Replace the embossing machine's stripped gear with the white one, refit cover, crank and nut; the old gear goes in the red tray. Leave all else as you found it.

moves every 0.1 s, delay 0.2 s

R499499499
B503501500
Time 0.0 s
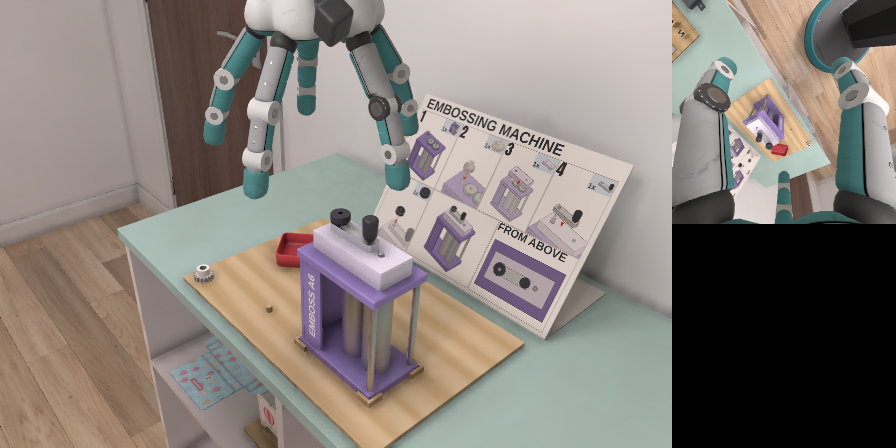C532 R497551366500600500430500572158t500410647i585472647m553573647r447573647l415472647e416448319

B512505500
B524509500
B534513500
B541516500
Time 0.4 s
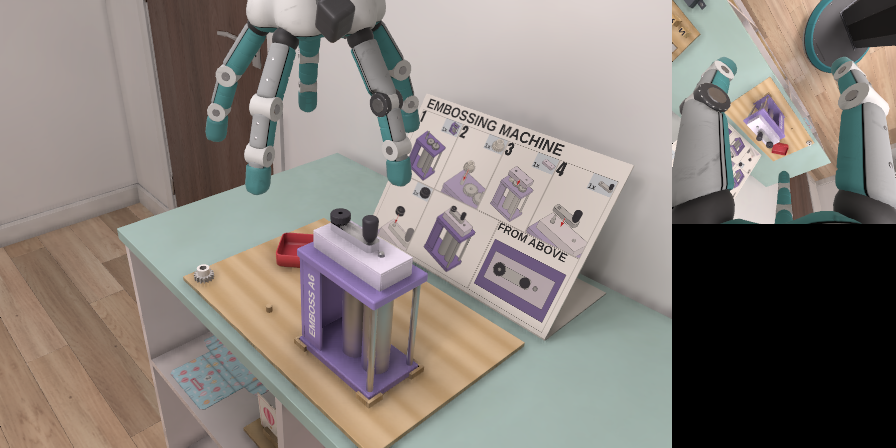C532 R497551368500600500431500572158t500410647i585472647m553573647r447573647l415472647e417448321

B544517500
B544517500
B539515500
B532512500
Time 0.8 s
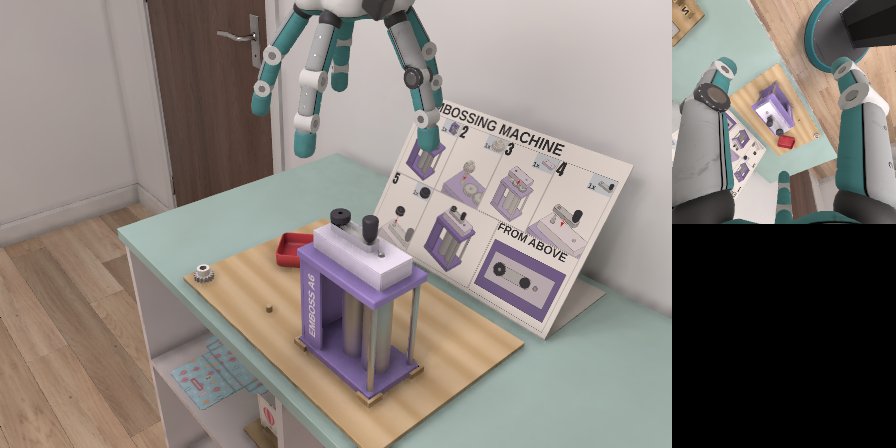C532 R506551387500600500430500572158t500410647i585472647m553573647r447573647l415472647e424448337

B522508500
hold
R500499496
hold
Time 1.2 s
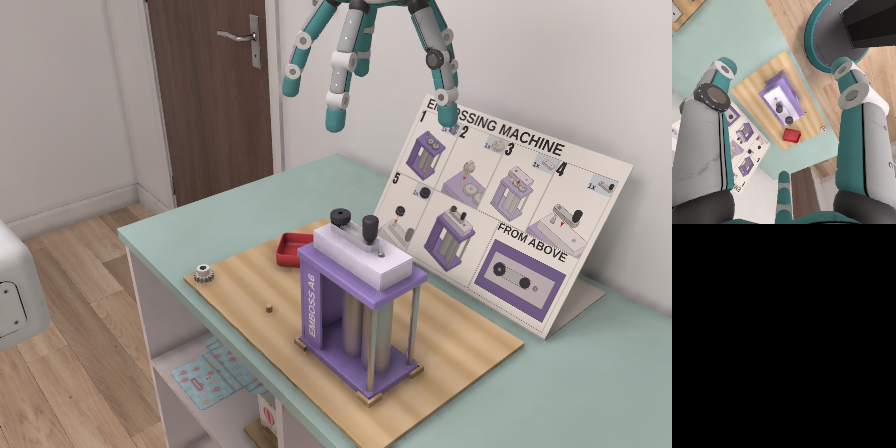C532 R511552399500600500430500572158t500410647i585472647m553573647r447573647l415472647e430448350

hold
hold
hold
hold
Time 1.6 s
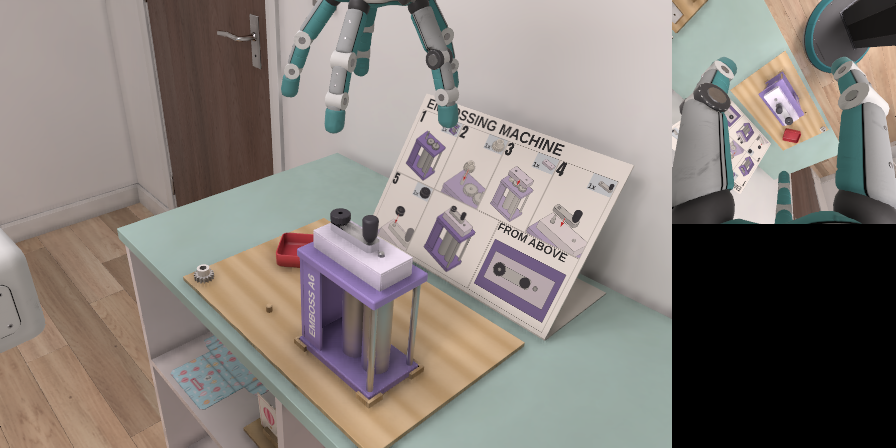C532 R511551397500600500431500572158t500410647i585472647m553573647r447573647l415472647e430448350

hold
hold
R499497501500503500500t500503500i497501500m498498500r502498500l503501500
R499496504500506500500t500506500i494502500m496495500r504495500l506502500
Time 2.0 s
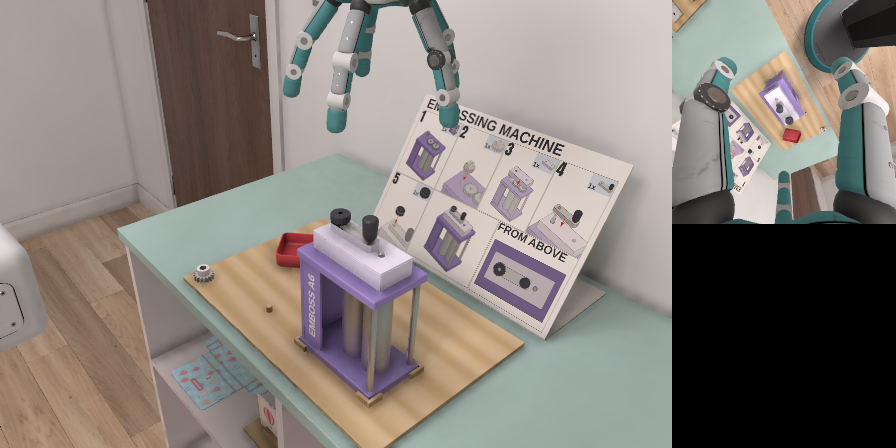C532 R511551398500600500430500572158t500410647i585472647m553573647r447573647l415472647e431448351

R497497509500512500500t500509500i491503500m495492500r505492500l509503500
R494500513500519500500t500510500i490503500m494491500r506491500l510503500
R493504518500527500500t500509500i490503500m494491500r506491500l510503500
R493508520500534500500t500507500i490503500m494492500r506492500l510503500
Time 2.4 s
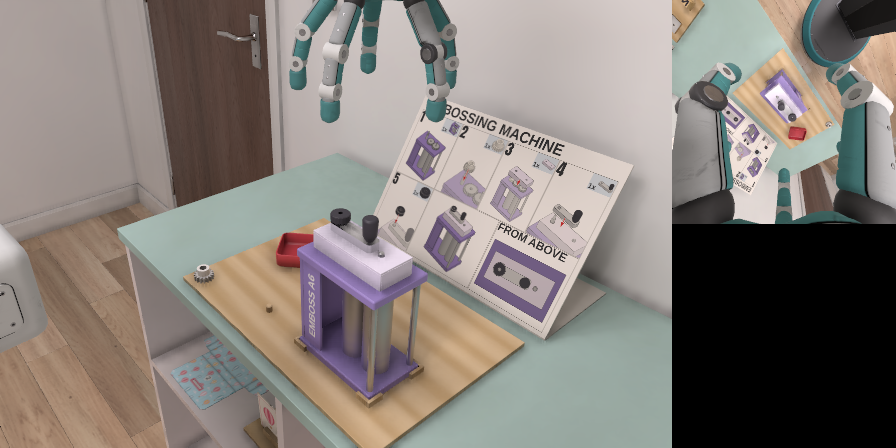C532 R511551401500600500441500580148t500418647i578475647m548566647r452566647l422475647e431449351

R493511521501540500500t500505500i490504500m494491500r506491500l510504500
R493513520501544499500t500505500i490504500m493491500r507491500l510504500
R493514518500546500500t500506500i490503500m494492500r506491500l510503500
R493515516500547500500t500508500i496501500m497497500r503497500l504501500
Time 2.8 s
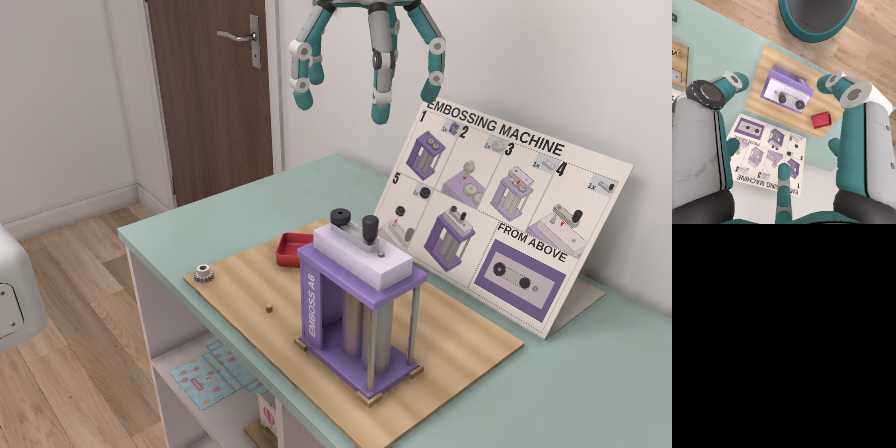C532 R508555410500600500489500599124t500427647i566479647m541556647r459556647l435479647e433450355

R494516514501547500500t500508500i496501500m498497500r502497500l504501500
R494516513501547500500t500503500i499500500m500499500r501500500l501500500
R495517512500548500500t500507500i483506498m490486498r510486498l517506498
R496518512500548500500t500499500i499500500m499500500r500499500l501500500
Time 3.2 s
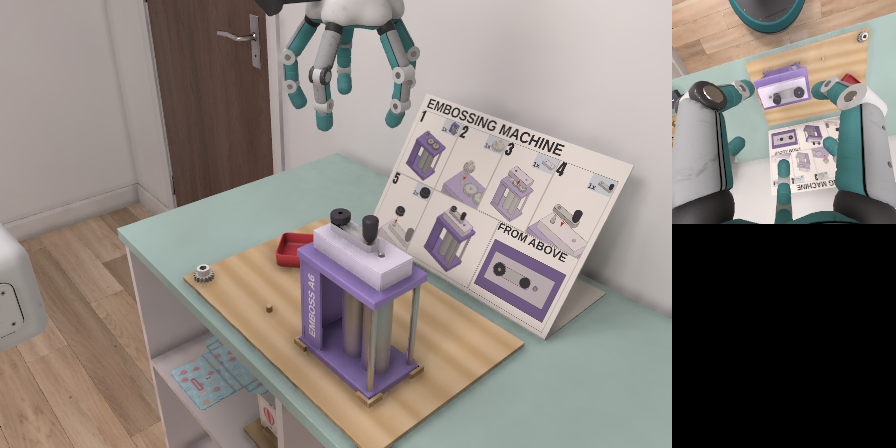C532 R505562417500600500555500584109t500436647i559481647m536550647r464550647l441481647e435452359

R496520511501547499500t500502500i501500500m500501500r499501500l499500500
R496522509501546499500t500502499
R496523507501544500500t500502500m502502500
R497523506501541500500
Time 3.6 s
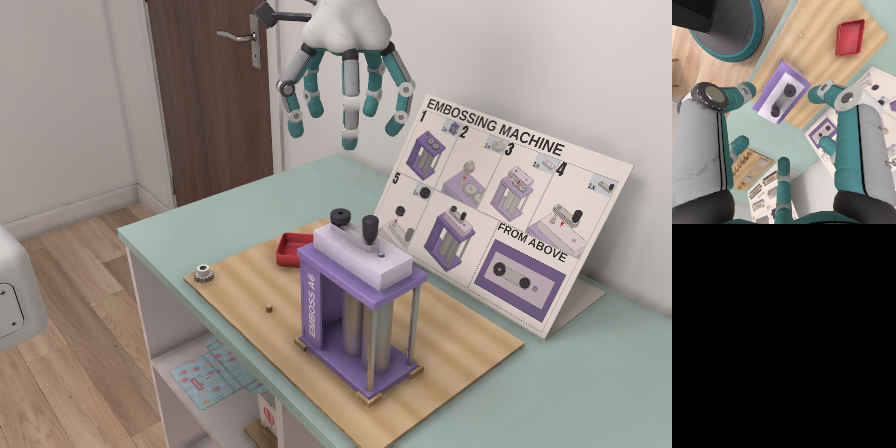C532 R504570423500600500596500529103t500438647i555482647m534547647r466547647l445482647e438454364

R498522504500535500500
R498520502500528500500
R499515500501520500500
R500511499501513500500
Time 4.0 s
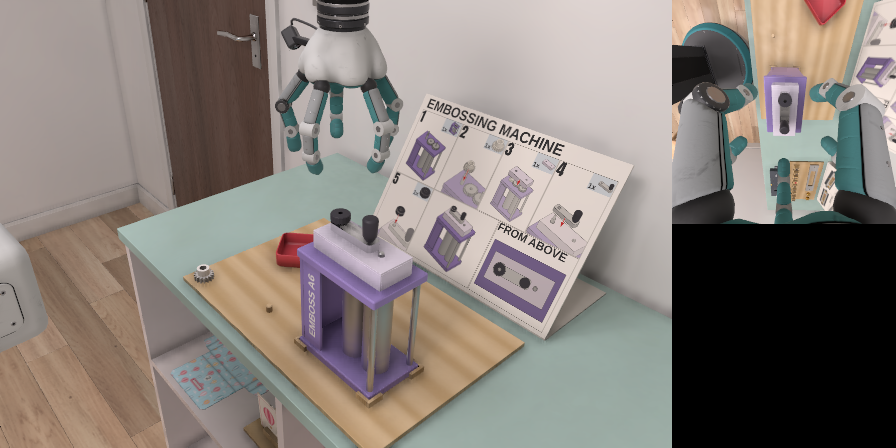C532 R502580426500600499596500473104t500439647i556482647m535548647r465548647l444482647e442457369

R500507499500508500500
R500504499500505500500
hold
hold
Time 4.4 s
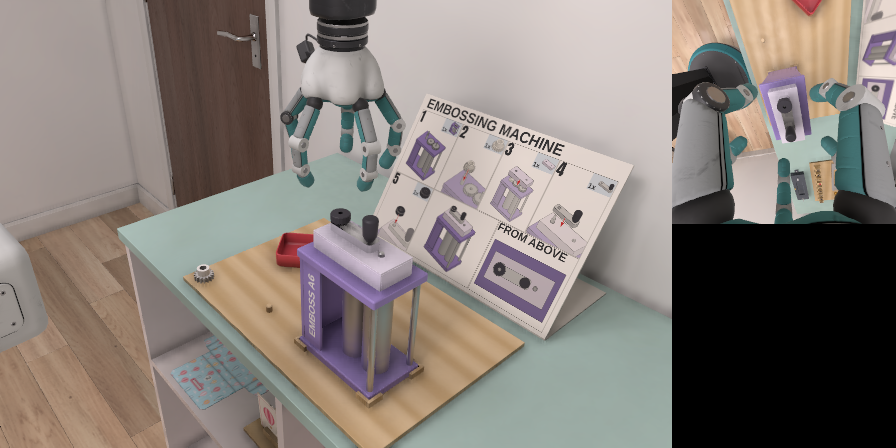C532 R502585426500600499590500456104t500439647i556482647m535548647r465548647l444482647e444459371

hold
hold
R500499498
R500498497
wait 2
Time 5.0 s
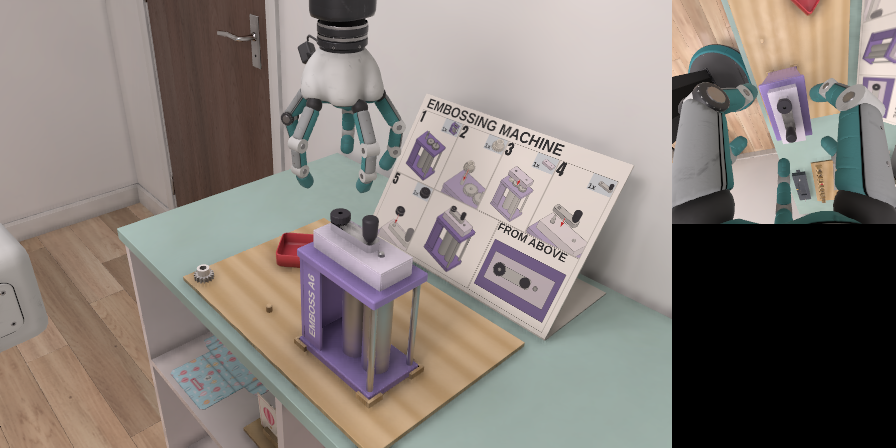C532 R502585426500600500589500455104t500439647i556482647m535548647r465548647l444482647e444459371

hold
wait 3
R500500499500503500500t500503500i497501500m498497500r502497500l503501500
R500502499500508500500t500507500i493502500m496494500r504495500l507502500
R500504499500515500500t500510500i490503500m494492500r506492500l510503500
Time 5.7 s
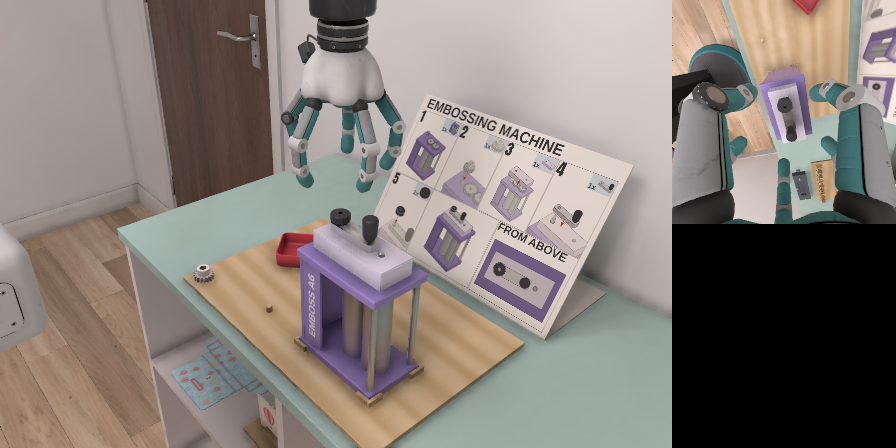C532 R502585426500600500589500455104t500439647i556482647m535548647r465548647l444482647e444459371

R500505499500522500500t500511500i489503500m493491500r507491500l511503500
R500505499500531500500t500511500i489504500m493491500r507490500l511504500
R500506498500539499500t500511500i489504500m493490500r507490500l511504500
R500507498500545499500t500511500i488504500m493490500r507490500l512504500
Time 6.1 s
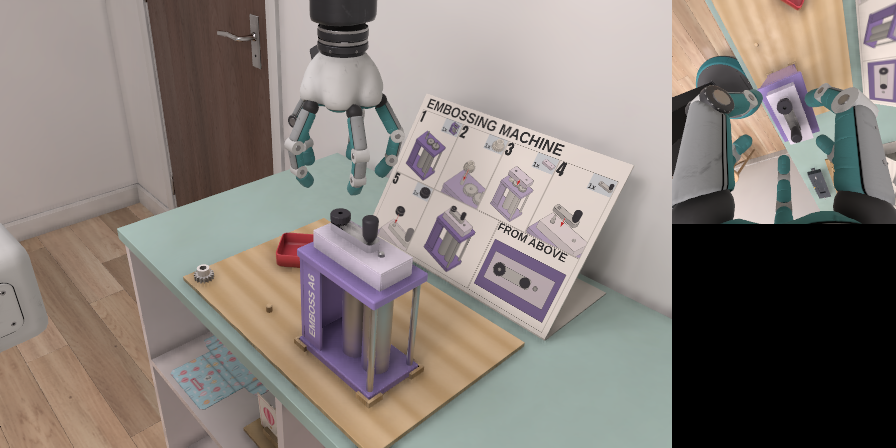C532 R503587426500600499578500437086t500449647i548484647m530541647r470541647l452484647e445460372

R500508499501549500500t500511500i488504500m493490500r507490500l512504500
R500508499501551500500t500506500i495502500m497495500r504494500l505502500
R500507499500551500500t500506500i495502500m497495500r504495500l505502500
R500508499500548500500t500505498i494502498m496495498r504495498l506502498
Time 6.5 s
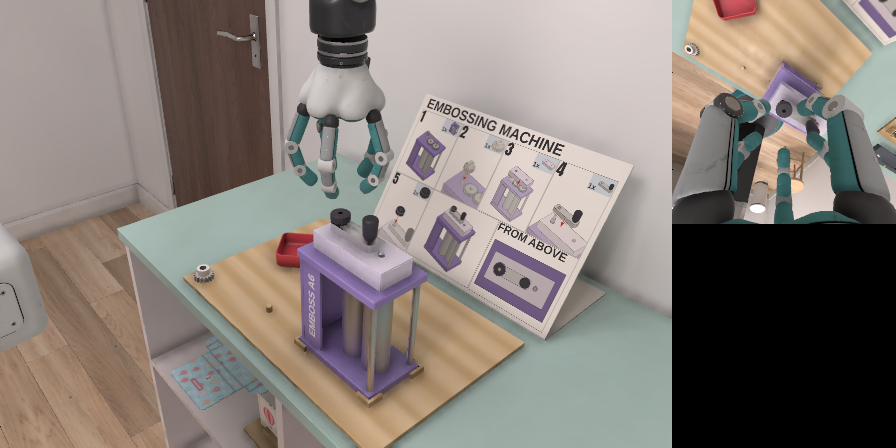C532 R503590426500600500525500403058t500463647i535489647m522530647r478530647l465489647e446461373

R500510499500543500500t500515494i480506491m488483491r512484491l520506491
R499515498500529500500t500502499i498500499m499499499r501499499l502500499
R500519498500514499500t500508498i490503496m494491496r507491496l510503496
R500519498t500494503i509497504m505507504r495507504l491497504
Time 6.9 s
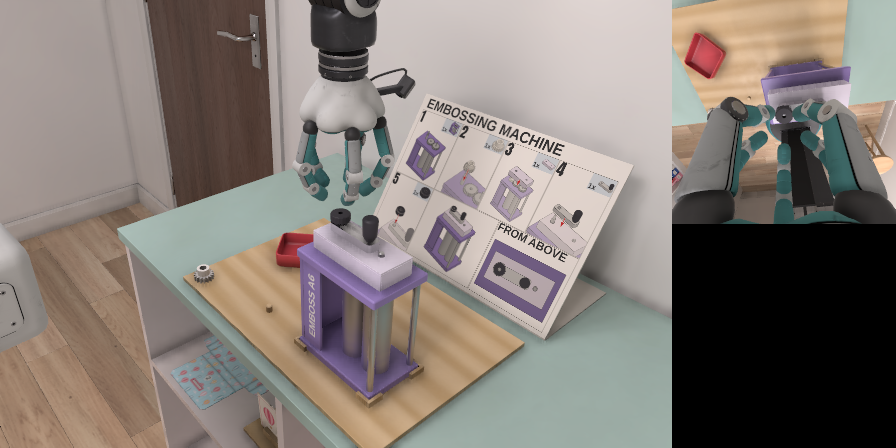C532 R503594426499600500457500410039t500472645i525492645m516522645r484522645l475492645e448463374

R500514499r496505503
R499509499
R499505499
hold
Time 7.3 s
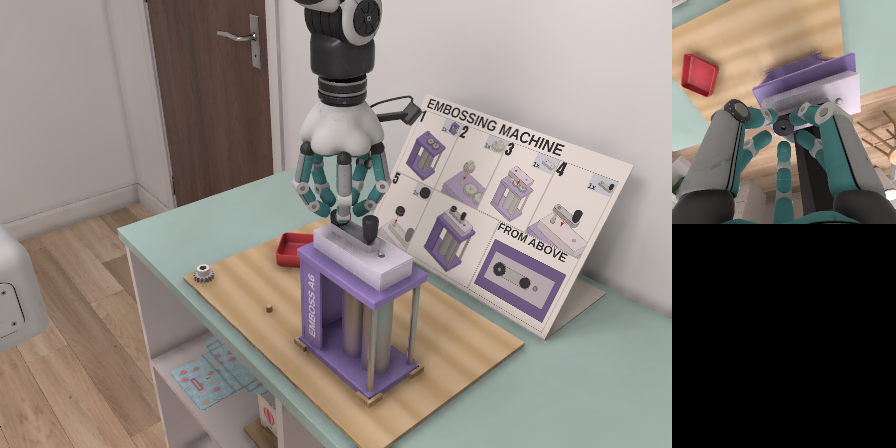C532 R503602426500600499446500416037t500472646i525492645m516521645r485521645l475492645e451466377

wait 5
Rt500503500i498501500m498498500r502498500l502501500
R501500498t500507500i495502500m496496500r504495500l505502500
R501500498501499500500t500510500i491503500m495493500r506492500l509503500
Rt500511500i489503500m494491500r507491500l510503500
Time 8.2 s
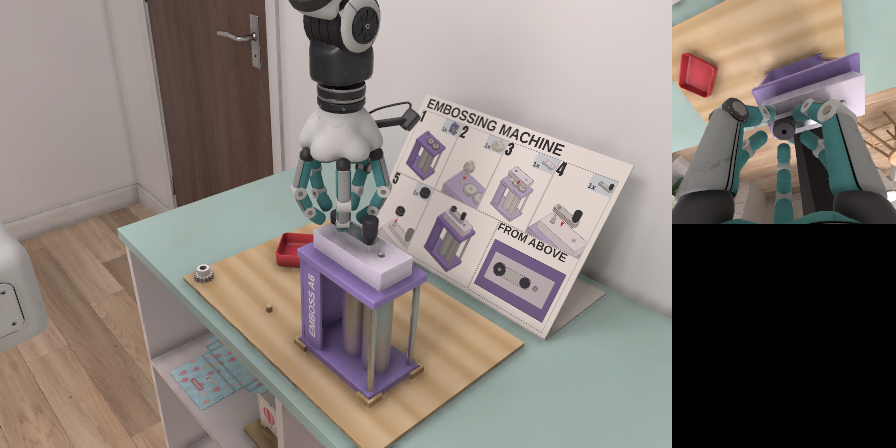C532 R503603426500600500446500416043t500470646i528491646m517524646r483524646l472491646e451466378

R499499499500499500500t500505500i491503500m496495500r503496500l509503500
R499499499500499500500t500503500i496501500m497496500l504501500
R500500498500499500500t500503499i498501499m498498499r502496498l502501499
R500500498500498501500t500507496i492502495m495493495r506491495l508502495
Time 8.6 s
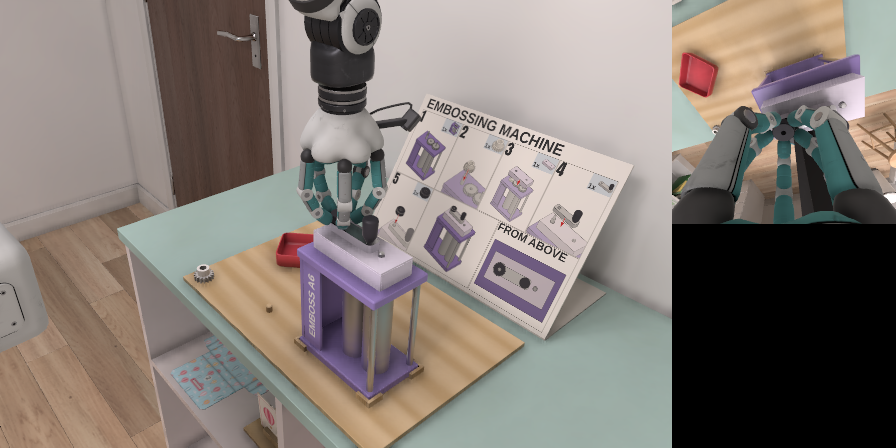C532 R503603426500600500447500415025t500480647i519494647m512517647r488517647l480494647e451466378

R499500498500497501500t500511494i487504492m492488492r509487492l514505492
R499499499500494500500t500512493i486505491m491487491r510486491l515505491
R500499499500485499500t500512494i486504492
R500499498500474500500t500510495i489504494m493490494r508489493l512505494
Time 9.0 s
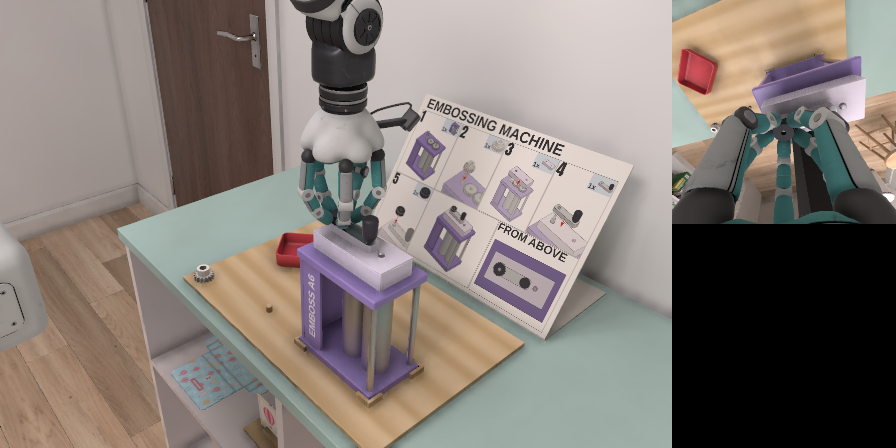C532 R503603426499600500450500414023t500481647i518494646m511516646r488516647l481493646e452467378

R499499498500461500500t500508496i491503496m495491495r507491494l509504495
R500499498500451500500i491503495r507490494l510504495
R500499498500447500500t500510495i489504494m493489494r508489493l512505494
R500499498500447500500t500511495i487504493m492488493r509488493l513505493
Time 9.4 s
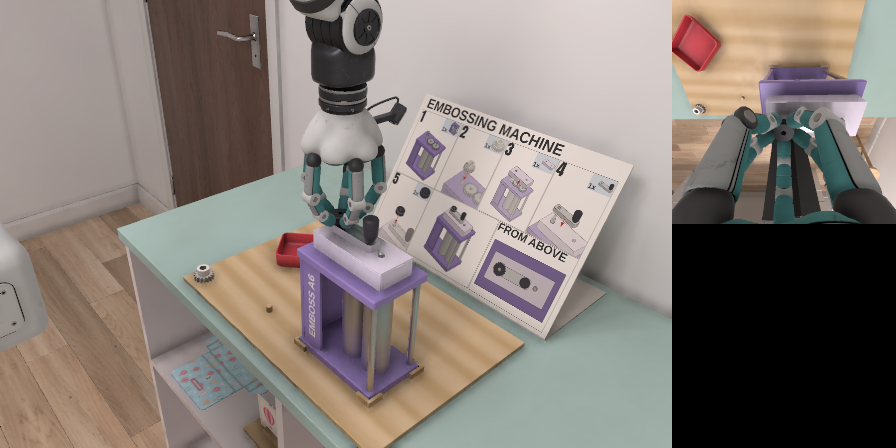C532 R503603426500600500484500401022t500481646i518494646m511516646r489516647l481494646e452467378

R500499498500446500500t500512494r509487491l514506492
R500499498500446500500
R500499498500446500500r509487492
R500499498500447500500i487505492
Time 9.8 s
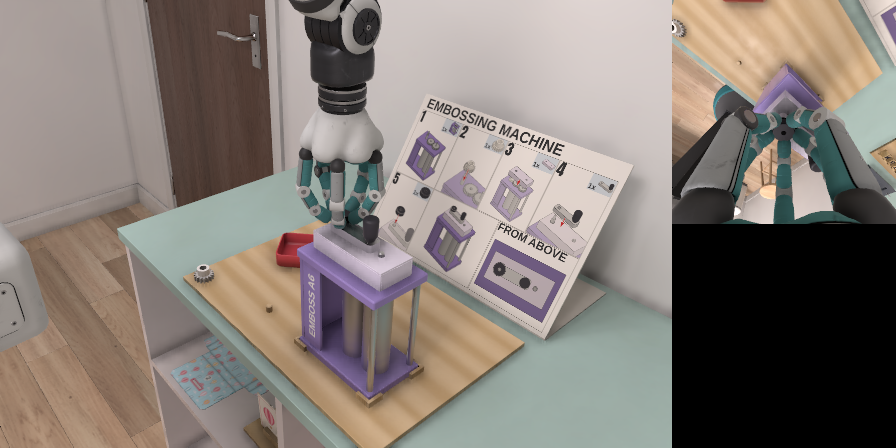C532 R503603426500600500558500419022t500481647i518494646m511515646r489516646l481494646e451467378

R500499498500447500500
R500499498500446500500
R500499498500446500500
R500498498500446500500
